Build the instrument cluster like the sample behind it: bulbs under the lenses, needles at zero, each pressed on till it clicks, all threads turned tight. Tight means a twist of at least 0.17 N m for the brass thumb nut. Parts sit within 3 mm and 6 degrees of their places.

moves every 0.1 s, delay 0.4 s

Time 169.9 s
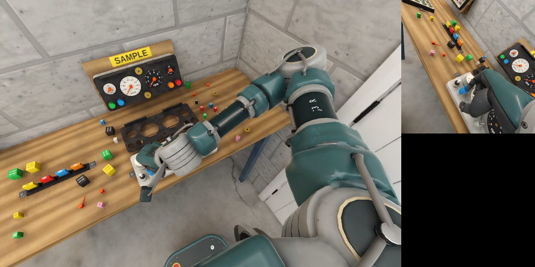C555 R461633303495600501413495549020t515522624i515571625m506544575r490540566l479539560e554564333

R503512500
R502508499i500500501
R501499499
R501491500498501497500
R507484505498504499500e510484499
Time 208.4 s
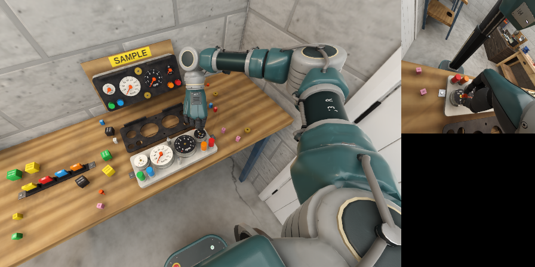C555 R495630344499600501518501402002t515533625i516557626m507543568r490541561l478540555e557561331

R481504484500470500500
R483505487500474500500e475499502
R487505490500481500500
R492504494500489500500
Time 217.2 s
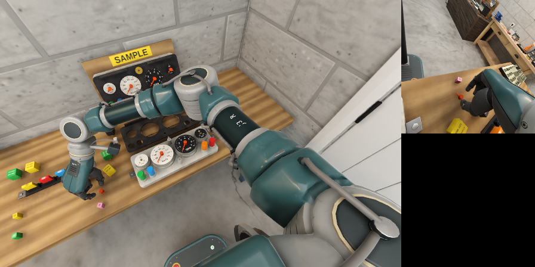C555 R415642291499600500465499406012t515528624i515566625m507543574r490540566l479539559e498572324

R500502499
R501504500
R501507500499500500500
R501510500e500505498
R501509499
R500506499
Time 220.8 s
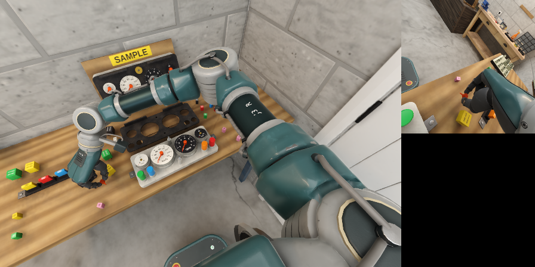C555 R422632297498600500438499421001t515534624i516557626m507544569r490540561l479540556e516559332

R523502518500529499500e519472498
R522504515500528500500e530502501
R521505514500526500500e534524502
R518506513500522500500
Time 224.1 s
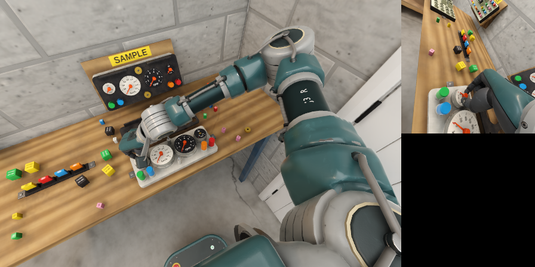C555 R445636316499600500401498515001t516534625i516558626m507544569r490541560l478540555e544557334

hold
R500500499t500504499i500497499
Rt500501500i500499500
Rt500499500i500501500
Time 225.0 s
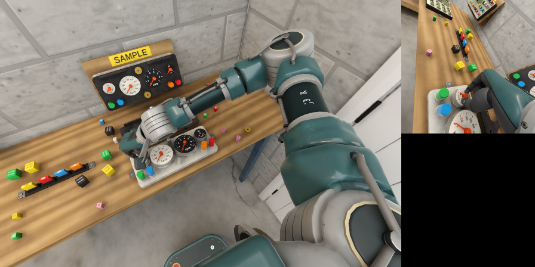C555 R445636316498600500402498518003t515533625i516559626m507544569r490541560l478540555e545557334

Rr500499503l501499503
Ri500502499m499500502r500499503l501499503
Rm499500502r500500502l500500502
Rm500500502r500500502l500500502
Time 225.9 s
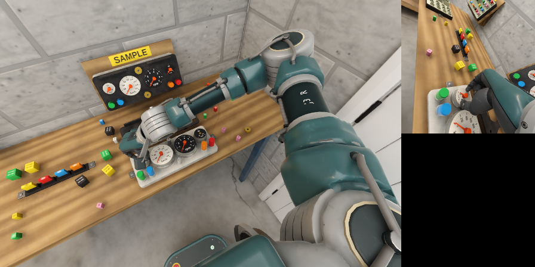C555 R445636316498600500402499518012t515528625i515566625m506544574r490540566l479539560e545557334

R503490498500500499500
R507489497
R511492496
R510497497
R506501497
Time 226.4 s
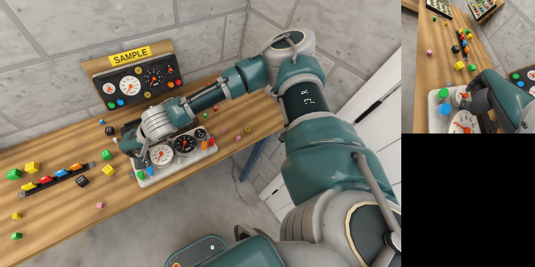C555 R446634316499600500402499518012t515528625i515566625m506544574r490540566l479539560e546556334

R502503498
R501503499
R501505500
R503508500
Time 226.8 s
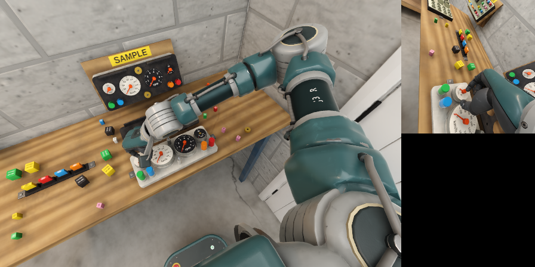C555 R450632315499600500402499518012t515528625i515566625m506544574r490540566l479539560e549555333

R504511500e501501500
R505513501e501502500
R506515501e501508499
R506517502i499500501e502507500
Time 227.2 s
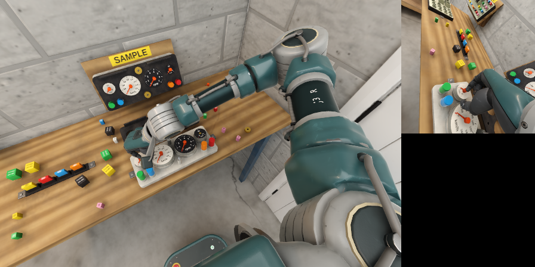C555 R450633315498600500402498518012t515528625i515566625m506544574r490540566l479539560e550556333

R506517502e498505500
Ri499499502e498506500
hold
hold
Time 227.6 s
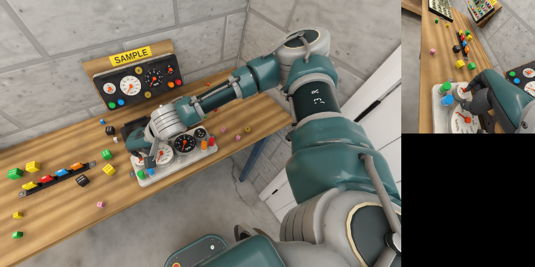C555 R450633316496600500402496517012t515528625i515566624m506544574r490540566l479539560e551556334

R504515501i499500501
R503511501
R501502500
R501494501500502495500
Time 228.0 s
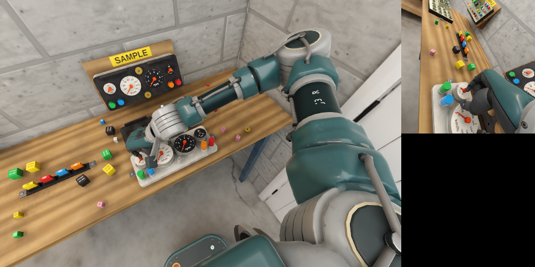C555 R450633316495600500402495517012t515528625i515566626m506544574r490540566l479539560e552556334

R506487506500504497500
R515482511500507499500i500500499
R527486519500511500500
R534491528500515500500e537495488
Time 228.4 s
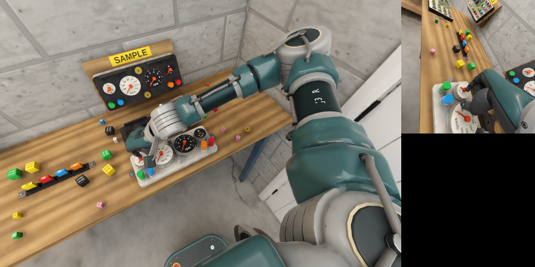C555 R451632316499600500402499519012t515528625i515566627m506544574r490540566l479539560e551554333

R536494534500516500500e538495486
R535495537500516499500e533495486
R533497540501515499500
R531499541501515500500
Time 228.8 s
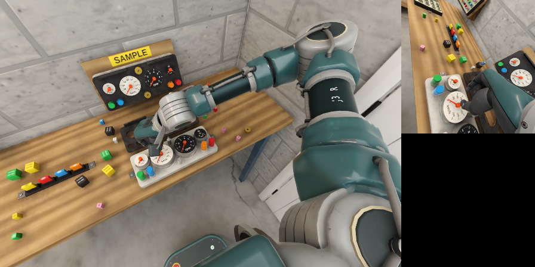C555 R463626327499600500407499537012t515528625i515566626m506544574r490540566l479539560e563550329

R529500543500515500500
R527500544500515499500
R525499545501514499500
R523499546501514500500e504498497
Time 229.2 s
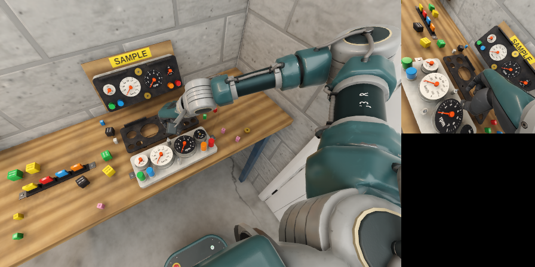C555 R476626343499600500416499555012t515528625i515566626m506544574r490540566l479539560e576551323

R521500547500514500500e500498500
R520500548500513500500e495499503
R519501548501513500500e492500505
R517503548501513500500e488502507
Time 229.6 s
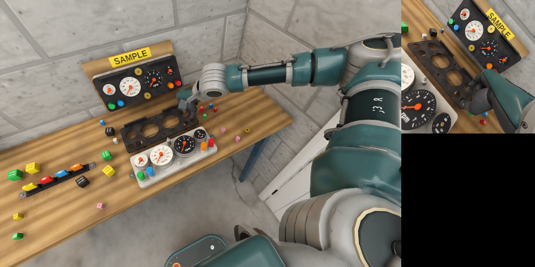C555 R487626363500600500430500572012t515528625i515566626m506544574r490540566l479539560e580550321

R515506548501512500500e483504510
R514508549501512499500
R514512548501511499500
R512515548501511500500
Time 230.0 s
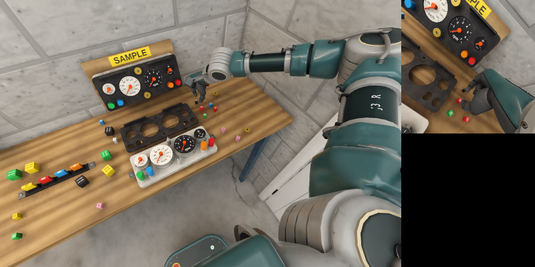C555 R496626385499600500446500584012t515528625i515566626m506544574r490540566l479539560e577550323

R511518547501511500500
R509519545501510500500
R507520538501508500500
R505519528501506499500
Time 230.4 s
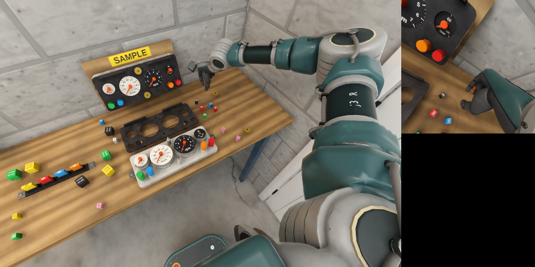C555 R502632407499600500461500592012t515528625i515566626m506544574r490540566l479539560e566554328

R503515515501503499500
R501509505
R500504500501501500500
hold
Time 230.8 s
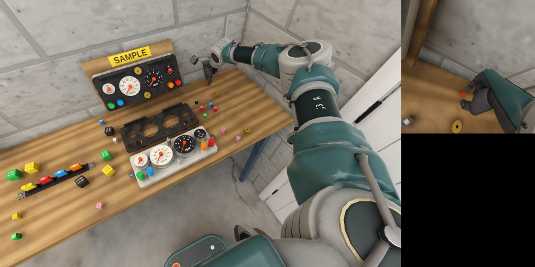C555 R505641424500600500473500596012t515528625i515566626m506544574r490540566l479539560e551564332

hold
hold
hold
hold
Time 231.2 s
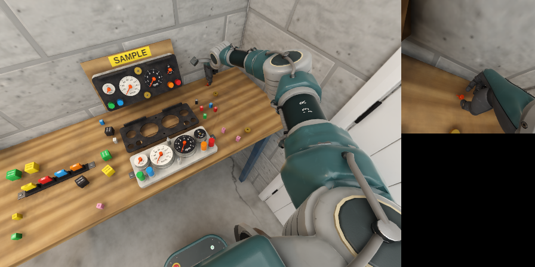C555 R506643426499600500475500597012t515528625i515566626m506544574r490540566l479539560e548567332

R499498497
hold
R500498497
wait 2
R499500497
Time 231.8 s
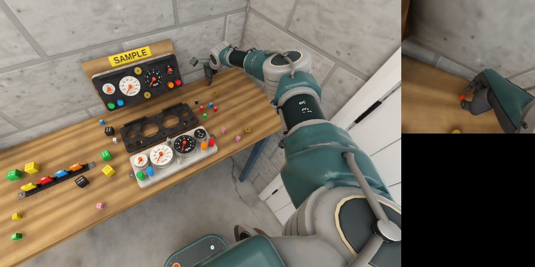C555 R505643426500600500475500597012t515528625i515566626m506544574r490540566l479539560e548566332

R499503497
R500507497500499500500
R500509497
R500507497
R499504497
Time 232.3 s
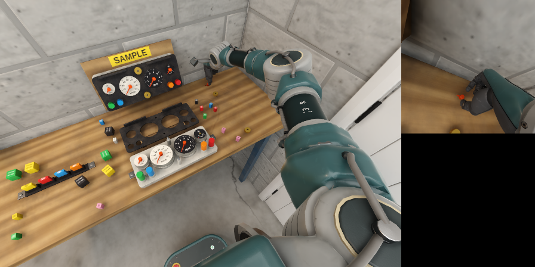C555 R506644426500600500475500597012t515528625i515566626m506544574r490540566l479539560e548567332

hold
R500500498
hold
R500499497i500501500
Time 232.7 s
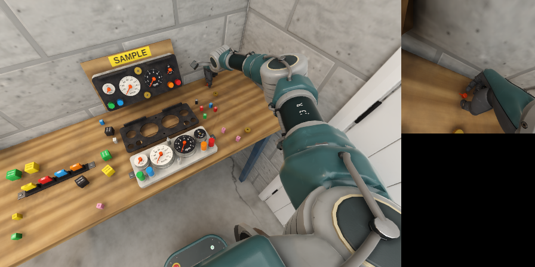C555 R506647426500600500474500597012t515528625i515566626m506544574r490540566l479539560e547569332

hold
hold
Rt500504500i500497500
Rt500506500i500495500
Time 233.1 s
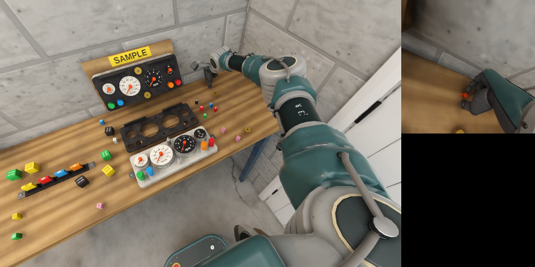C555 R506648426499600500474500597012t515527625i515566626m506544574r490540566l479539560e546570332

Rt500507500i501494500
Rt500506500i501494500
Rt500506500i501494500
Rt500506500i501494500
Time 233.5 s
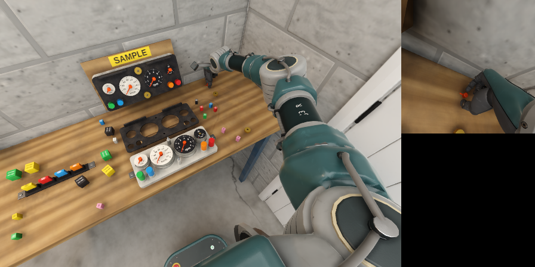C555 R506648426499600500474500597007t515532625i515563626m506544574r490540566l479539560e547569332

Rt500504499i500496499
Rt500506498i500495498m500500498r500500498l500500498
Rm500500497r500500497
R499496496i501495498m500500497r500500497l501500497
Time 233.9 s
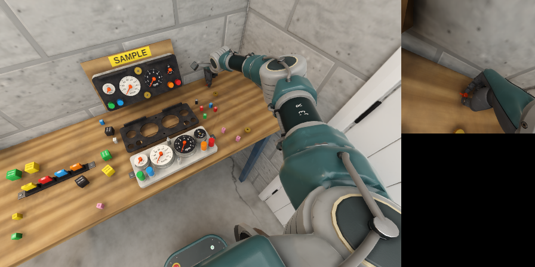C555 R506648426499600500474500597001t515535626i516559627m506544574r490540566l479539560e547569332

R499490494500499500500m500500497r500501498e505490500
R498480487500496500500
R497472477500494500500t501505498m500500498r500501498l500501499
R496468466500490500500
